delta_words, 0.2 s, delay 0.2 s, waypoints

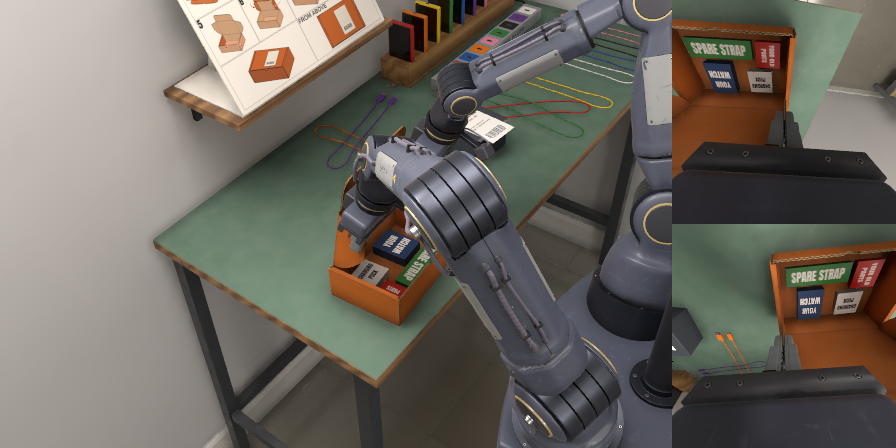R 90 893 1090, -26 95 19, -57 0 -82, 2. L -33 893 919, -26 95 19, -60 -1 -80, 2. Base. Camera 1054, -5 68 74, 100 8 0

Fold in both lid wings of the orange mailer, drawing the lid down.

R right 17 down 24 near 16 tipaway 9 cw 4 tipleft 15 close 2 L right 21 down 24 near 11 tipaway 11 ccw 4 tipleft 14 close 2 B500500500
